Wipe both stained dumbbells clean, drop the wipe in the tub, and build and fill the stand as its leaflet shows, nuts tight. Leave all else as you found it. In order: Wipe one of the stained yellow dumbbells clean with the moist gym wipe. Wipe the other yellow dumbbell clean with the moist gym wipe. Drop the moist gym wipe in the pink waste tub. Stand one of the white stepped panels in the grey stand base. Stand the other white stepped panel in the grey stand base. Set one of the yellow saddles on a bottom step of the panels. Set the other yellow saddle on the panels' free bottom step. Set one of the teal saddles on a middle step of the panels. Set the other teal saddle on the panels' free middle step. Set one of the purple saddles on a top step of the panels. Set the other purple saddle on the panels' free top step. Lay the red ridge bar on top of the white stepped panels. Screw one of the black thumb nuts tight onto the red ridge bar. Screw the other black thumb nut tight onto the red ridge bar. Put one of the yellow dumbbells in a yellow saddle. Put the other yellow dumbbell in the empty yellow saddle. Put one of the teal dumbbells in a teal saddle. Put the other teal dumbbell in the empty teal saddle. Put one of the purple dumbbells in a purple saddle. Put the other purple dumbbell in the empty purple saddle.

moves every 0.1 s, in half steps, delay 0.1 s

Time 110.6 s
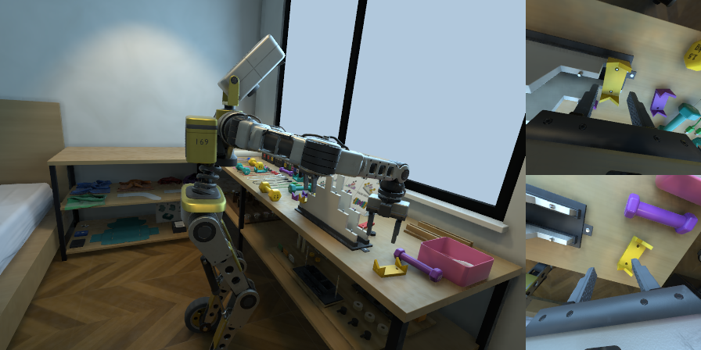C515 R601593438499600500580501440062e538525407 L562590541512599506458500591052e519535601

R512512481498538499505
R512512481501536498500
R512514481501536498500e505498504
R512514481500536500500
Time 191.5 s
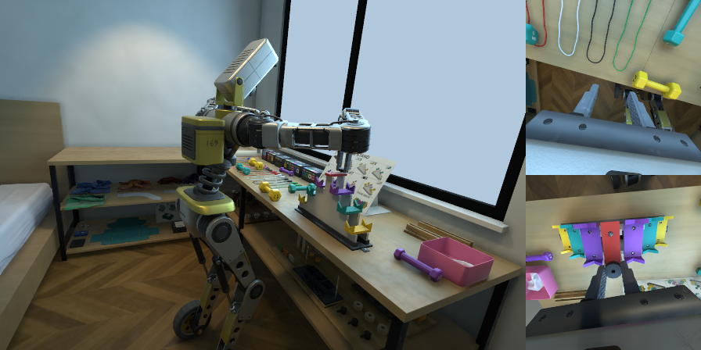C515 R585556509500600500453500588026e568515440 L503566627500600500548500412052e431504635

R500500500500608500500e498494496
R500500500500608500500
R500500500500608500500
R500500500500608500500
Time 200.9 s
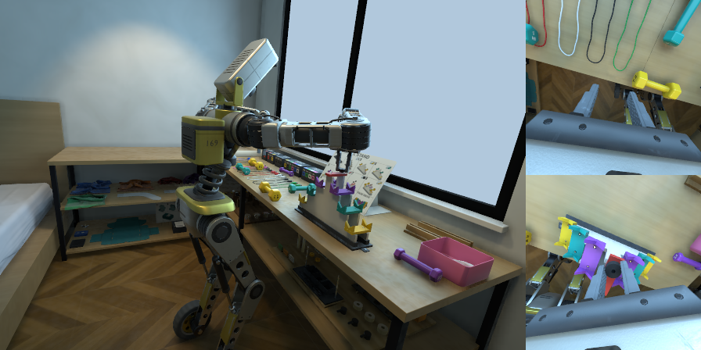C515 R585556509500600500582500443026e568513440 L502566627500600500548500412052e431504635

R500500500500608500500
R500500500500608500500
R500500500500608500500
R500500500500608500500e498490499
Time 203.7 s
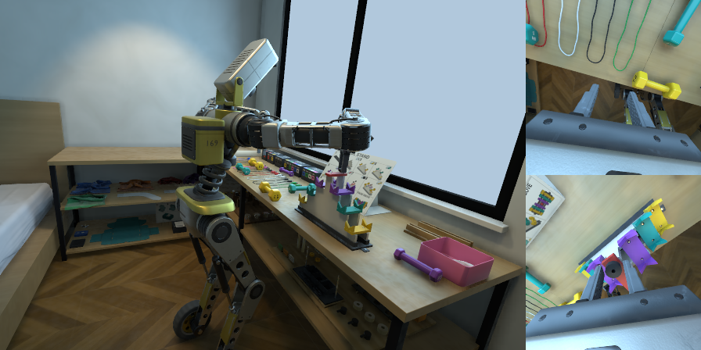C515 R585556509500600500507500400035e568513440 L503566627500600500548500412052e431504635

R500500500500394500500
R500500500500396500500e500500500
R500500500500396500500
R500500500502394501500
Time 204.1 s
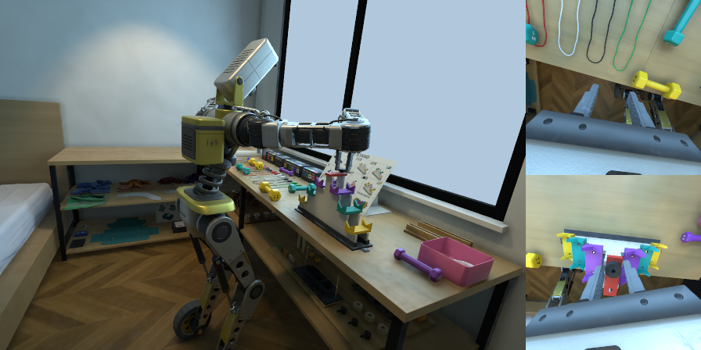C515 R585556509500600499577500436035e568514440 L503566627500600500548500412052e431504635

R500500500502394501500
R500500500500394500500e498496496
R500500500500394500500
R500498500500394500500
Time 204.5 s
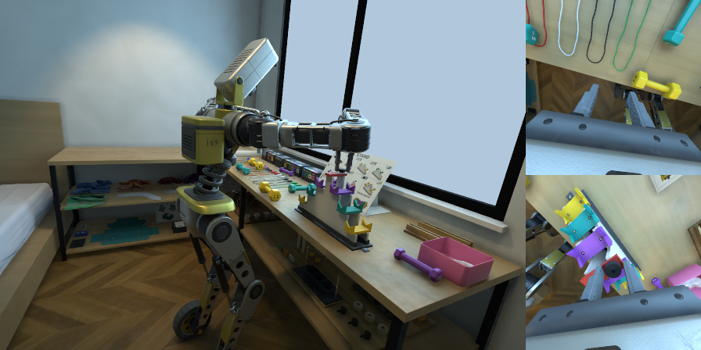C515 R585556509500600500599500511035e568514440 L503566627500600500548500412052e431504635

R500500500500394500500
R500500500500394500500
R500500500500396500500
R500500500500396500500e500500500
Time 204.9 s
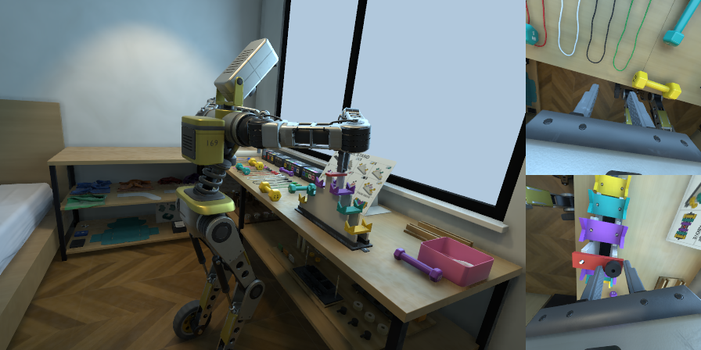C515 R585556509500600500560500580035e568515440 L503566627500600500548500412052e431504635

R500500500500394500500
R500500500500394500500
R500502500500394500500
R500500500500394500500e500498503
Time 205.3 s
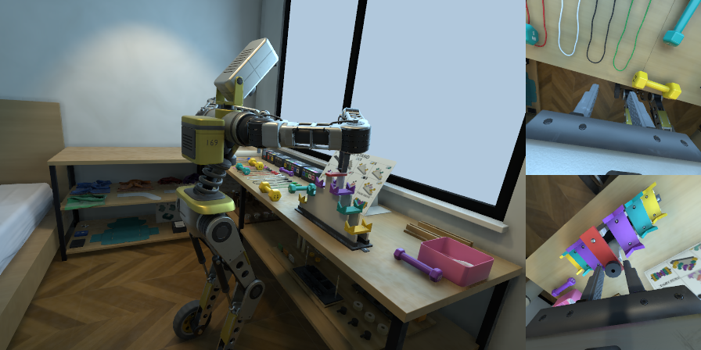C515 R585556509500600500484500599035e568515440 L503566627500600500548500412052e431504635

R500500500500394500500
R500500500500400500500
R498502499500428500500
R500502500500460500500
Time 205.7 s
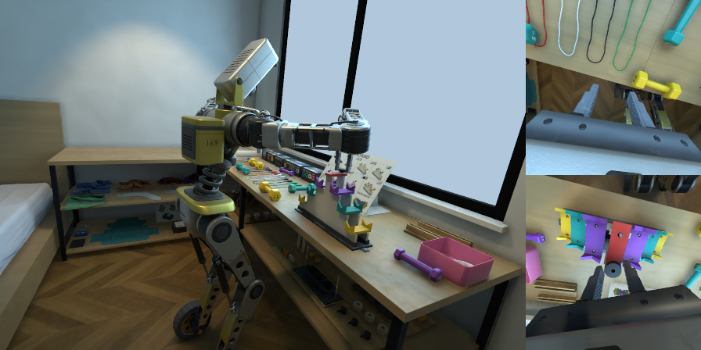C515 R585556509500600500418500558035e568515440 L502566627500600500548500412052e431504635

R500500500500484500500
R500500500500496500500
hold
R500500500500500500465
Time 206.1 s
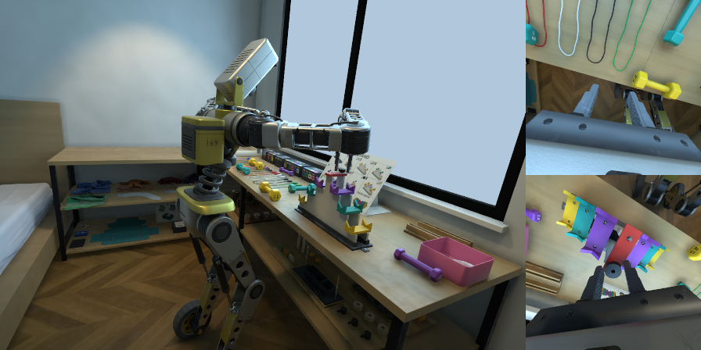C515 R585557509500600500409500542035e568516440 L503566627500600500548500412052e431504635

hold
hold
hold
R500500500500508500500
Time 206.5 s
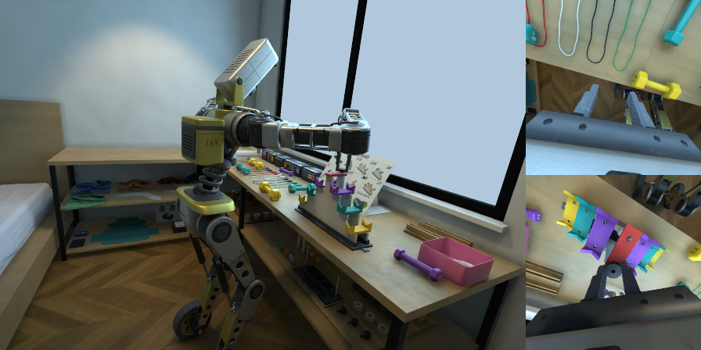C515 R585557509500600500409500542026e568516440 L503566627500600500548500412052e431504635

R500500500500546500500
R500500500500586500500e498490499
R500500500500604500500
R500500500500608500500
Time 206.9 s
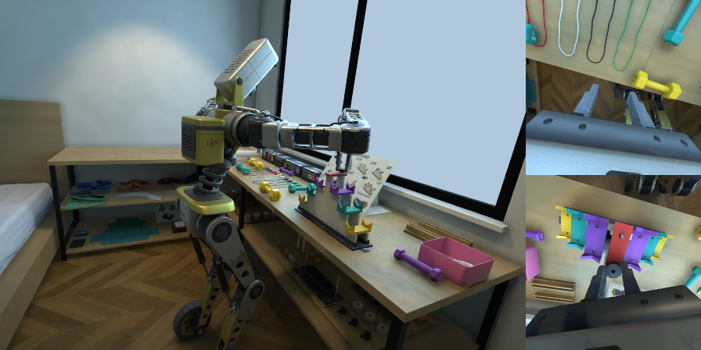C515 R585557509500600500428500570026e568515440 L503566627500600500548500412052e431504635

R500500500500608500500
R500500500500608500500
R500500500500608500500
R500500500500608500500
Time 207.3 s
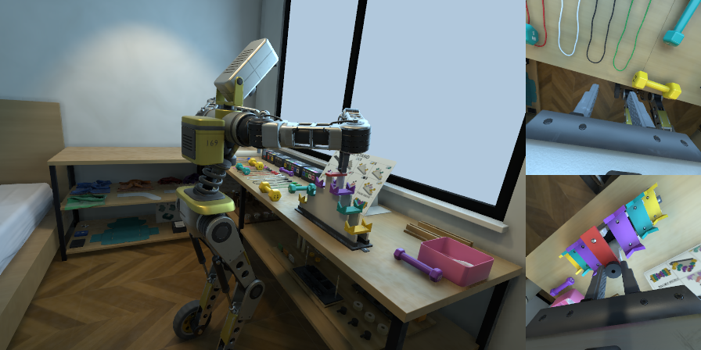C515 R585557509500600500503500600026e568515440 L503566627500600500548500412052e431504635

R500500500500606500500e498490499
R500500500500606500500
R500500500500608500500
R500500500499608502500
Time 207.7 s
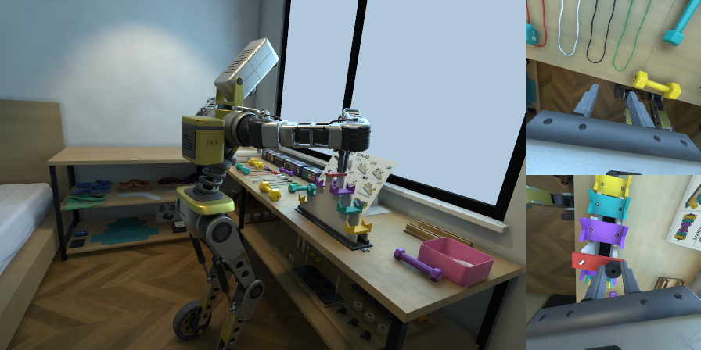C515 R585557509500600500575500567026e568514440 L503566627500600500548500412052e431504635

R500500500500608500500
R500498500500608500500
R500498500500608500500
R500498500500608500500e498490499
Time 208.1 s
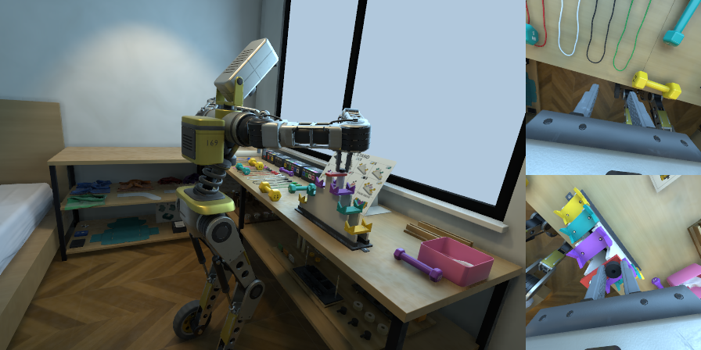C515 R585557509500600500600500490026e568514440 L503566627500600500548500412052e431504635

R500498500500608500500
R500498500500608500500
R500498500500608500500
R500498500500608500500
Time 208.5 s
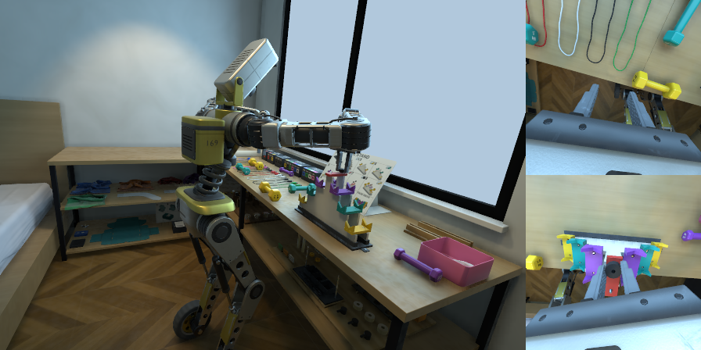C515 R585557509500600500560500420026e568513440 L503566627500600500548500412052e431504635

R500498500500606500500
R500498500500606500500
R500498500500608500500e498492499
R500498500500608500500
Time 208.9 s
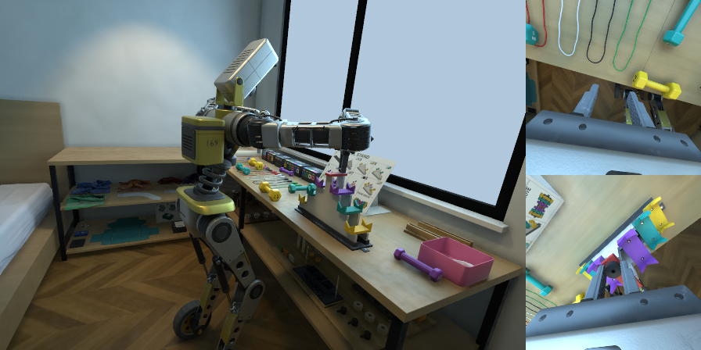C515 R585557509500600500483500401026e568513440 L503566627500600500548500412052e431504635

R500498500500608500500
R500498500500608500500
R500498500500608500500
R500498500500600500500
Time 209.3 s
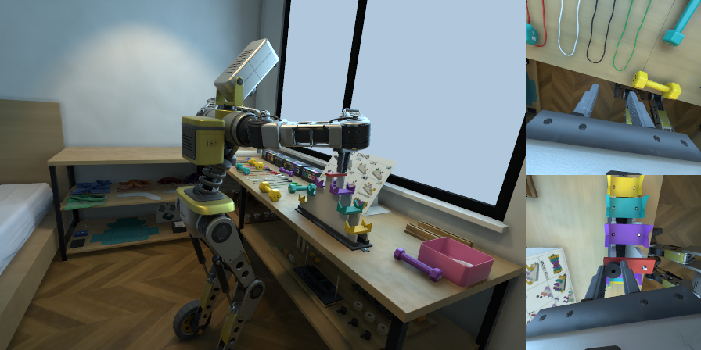C515 R585557509500600500416500445026e568513440 L503566627500600500548500412052e431504635

R500498500500562500500
R500498500500522500500
hold
hold
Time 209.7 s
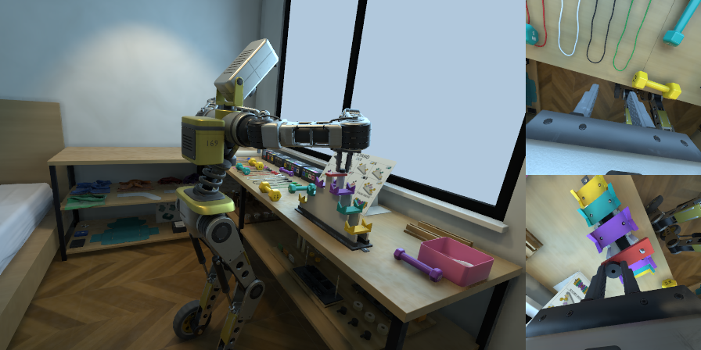C515 R585557509499600500400499491026e568513440 L503566627500600500548500412052e431504635

R500498500500500500510
R500498500500500500509
hold
hold
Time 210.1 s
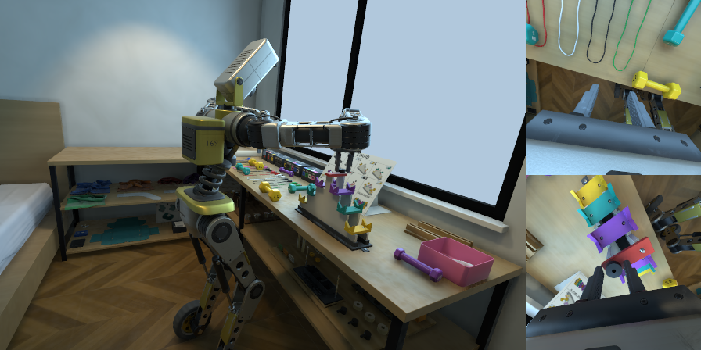C515 R585556509500600500400500491035e568513440 L503566627500600500548500412052e431504635

R498500499500492500500
R498500499500456500500e498492499
R500500500500416500500
R499500502501400498500
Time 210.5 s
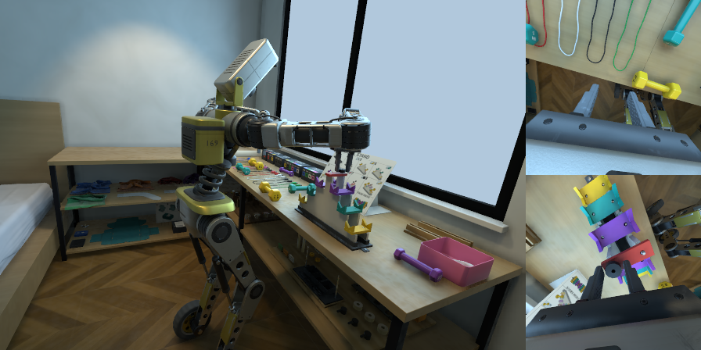C515 R585556508500600500403499477035e567512439 L503566627500600500548500412052e431504635

R500502500500398500500
R500500500500396500500
R500500500500396500500
R500500500500398500500
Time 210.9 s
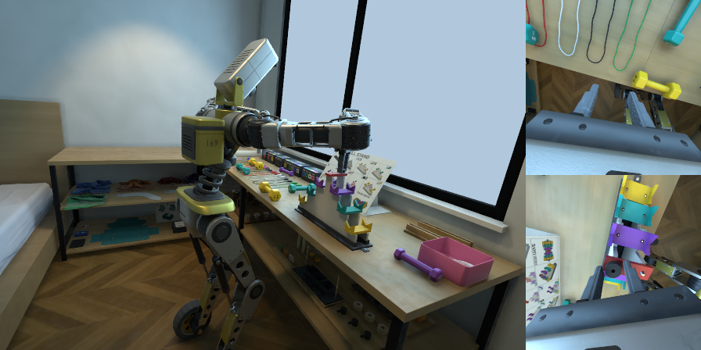C515 R585556509500600500447500415035e568513440 L503566627500600500548500412052e431504635

R501500498500398500500e500496503
R500500500500396500500
R500500500500396500500
R500500500500396500500
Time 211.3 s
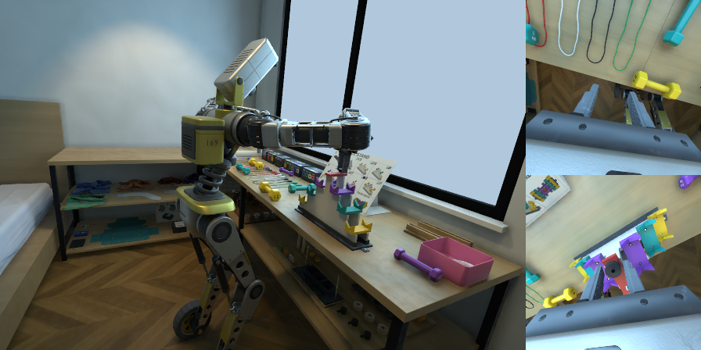C515 R585556509500600500523500403035e568513440 L503566627500600500548500412052e431504635

R500500500500398500500
R500500500500398500500
R500500500502396501500e498498496
R500500500502396501500
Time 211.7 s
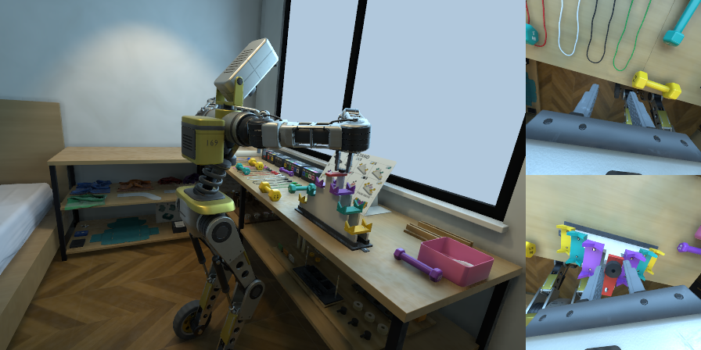C515 R585557509500600499585500448035e568514440 L502566627500600500548500412052e431504635

R500500500500398500500
R500500500500398500500
R502500501500396500500
R500500500500396500500e500500500
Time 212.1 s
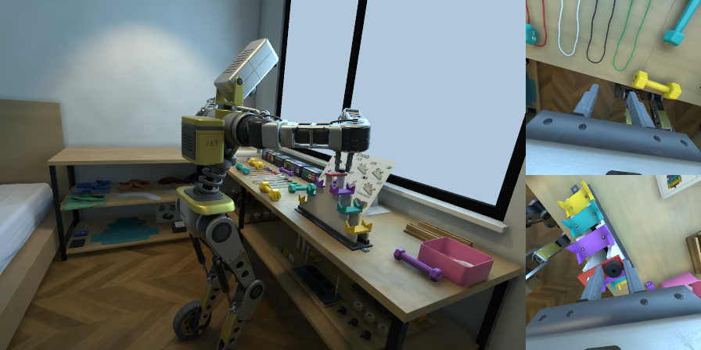C515 R585557509500600500597500524035e568514440 L503566627500600500548500412052e431504635

R500500500500396500500
R500500500500396500500
R500500500500398500500
R500500500500398500500e500500500
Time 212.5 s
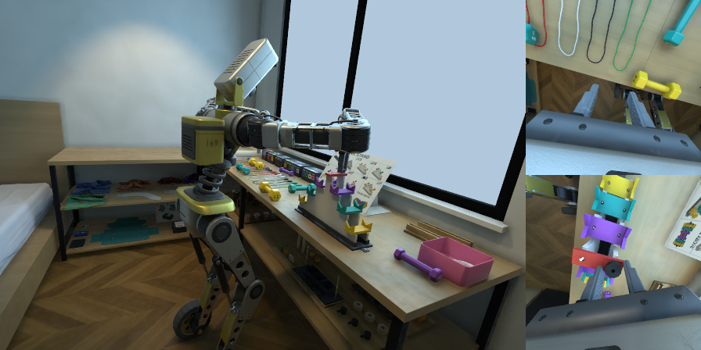C515 R585557509500600500551500586035e568515440 L502566627500600500548500412052e431504635

R500500500500396500500
R500500500500396500500
R500500500500402500500
R500502500500430500500e498496496
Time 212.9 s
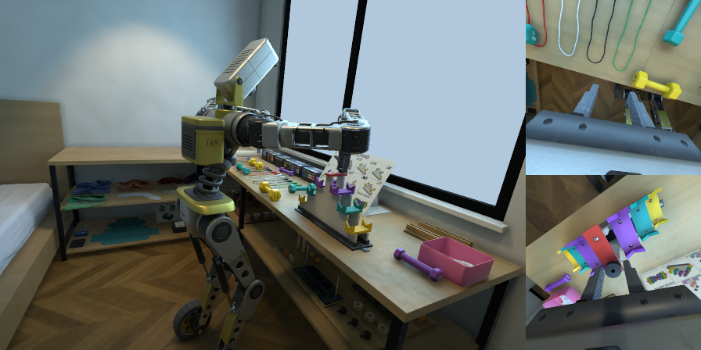C515 R585556509500600500475500597035e568515440 L503566627500600500548500412052e431504635

R500502500500460500500
hold
R500500500500496500500
hold
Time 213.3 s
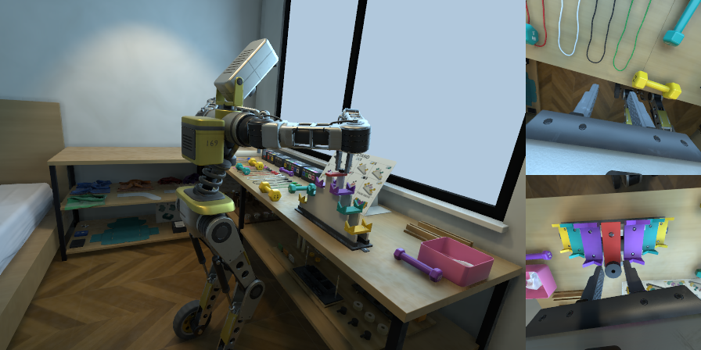C515 R585557509500600500442500582035e568515440 L502566627500600500548500412052e431504635

R500500500500500500465
hold
hold
hold
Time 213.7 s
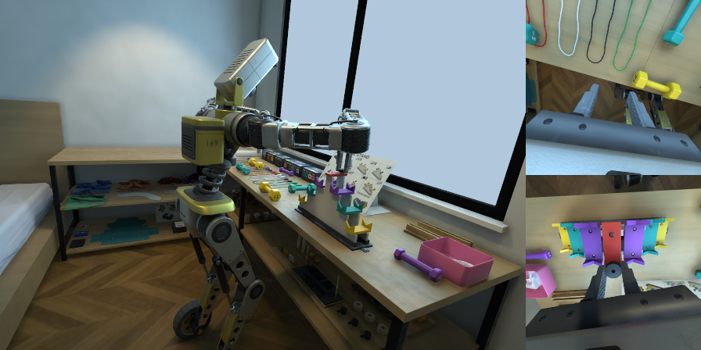C515 R585557509500600500442500581026e568515440 L503566627500600500548500412052e431504635

R500500500500526500500
R500500500500568500500
R500500500500596500500
R500500500500606500500
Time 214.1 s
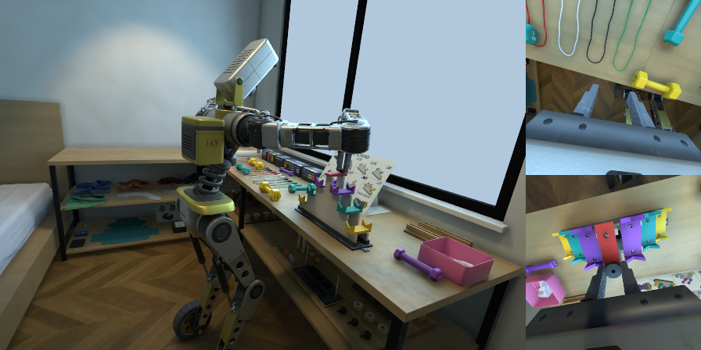C515 R585557509500600500463500593026e568515440 L503566627500600500548500412052e431504635

R500500500500608500500
R500500500500606500500e498494496
R500500500500606500500
R500500500500608500500
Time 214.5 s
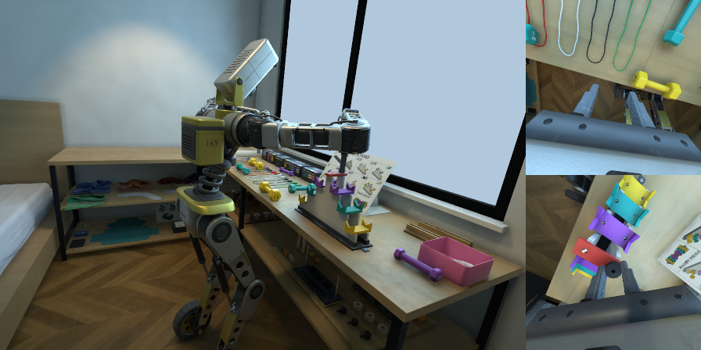C515 R585557509500600500542500591026e568515440 L503566627500600500548500412052e431504635

R500500500500608500500
R500500500500608500500
R500500500500606500500e498494496
R500498500500606500500
